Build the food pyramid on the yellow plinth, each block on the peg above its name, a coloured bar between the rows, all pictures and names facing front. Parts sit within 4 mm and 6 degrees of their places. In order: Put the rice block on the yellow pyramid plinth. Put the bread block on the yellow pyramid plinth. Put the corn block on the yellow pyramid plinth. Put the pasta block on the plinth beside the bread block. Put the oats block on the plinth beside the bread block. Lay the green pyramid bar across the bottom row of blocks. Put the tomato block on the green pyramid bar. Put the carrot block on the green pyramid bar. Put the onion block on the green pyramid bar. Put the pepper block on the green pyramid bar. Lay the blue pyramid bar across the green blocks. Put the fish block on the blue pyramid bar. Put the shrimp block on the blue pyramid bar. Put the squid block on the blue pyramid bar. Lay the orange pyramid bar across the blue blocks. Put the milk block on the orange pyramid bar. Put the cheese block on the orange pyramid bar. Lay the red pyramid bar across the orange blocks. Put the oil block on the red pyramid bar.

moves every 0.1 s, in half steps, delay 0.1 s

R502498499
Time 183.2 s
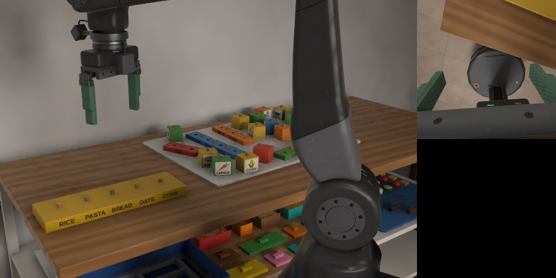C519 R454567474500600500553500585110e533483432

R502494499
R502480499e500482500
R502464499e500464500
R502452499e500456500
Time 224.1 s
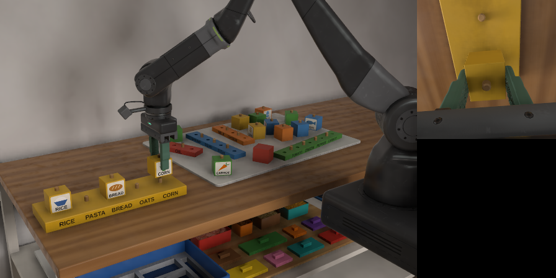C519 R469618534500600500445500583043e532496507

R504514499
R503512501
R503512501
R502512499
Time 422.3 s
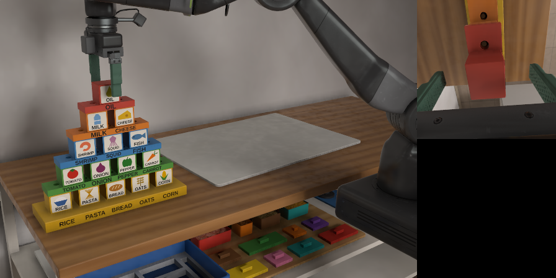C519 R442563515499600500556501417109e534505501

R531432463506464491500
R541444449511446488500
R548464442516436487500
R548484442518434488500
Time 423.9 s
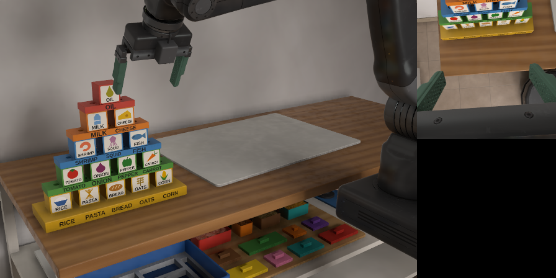C519 R471552472473588539583500556109e570479478

hold
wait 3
R499500503
hold
hold
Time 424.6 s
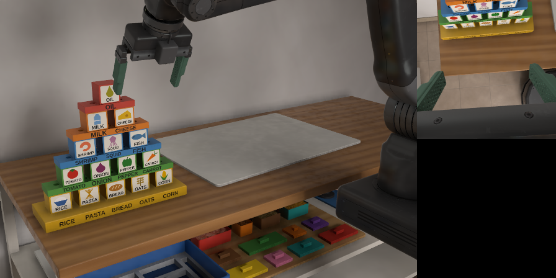C519 R470552472474588539583500556109e570479478

hold
hold
hold
hold
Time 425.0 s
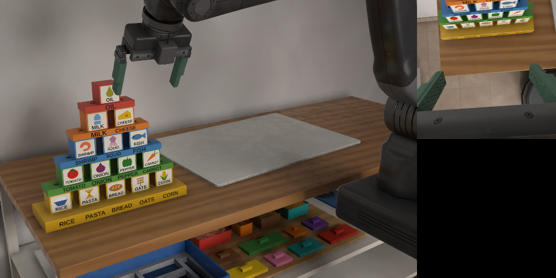C519 R470552472474588539583500556109e570479478

hold
hold
hold
hold
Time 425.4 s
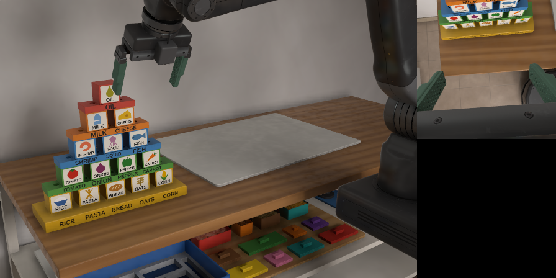C519 R470552472474588539583500556109e570479478

done
